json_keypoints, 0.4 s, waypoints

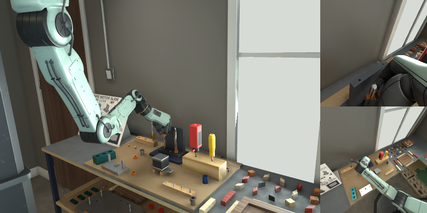R 690 195 142, 31 21 -93, 53 -85 -2, 6, tips 20 39 149, 21 74 151, 9 54 77, -14 52 67. Base. Camera -233 -786 641, 66 71 -26, 72 -69 -6
{"arm": {"points": [652.7, 169.6, 253.5, 682.7, 206.1, 142.4, 696.4, 184.3, 142.0], "thumb": [20.1, 39.0, 148.5], "index": [20.9, 73.6, 150.6], "middle": [8.5, 53.9, 76.6], "ring": [-13.5, 52.1, 67.5]}, "base": [0.0, 0.0, 0.000]}

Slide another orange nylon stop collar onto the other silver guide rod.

{"arm": {"points": [654.0, 170.3, 206.0, 685.7, 204.2, 94.9, 696.3, 187.3, 94.6], "thumb": [21.1, 44.0, 147.5], "index": [21.9, 68.6, 149.5], "middle": [8.5, 52.9, 80.8], "ring": [-13.5, 49.8, 71.7]}}
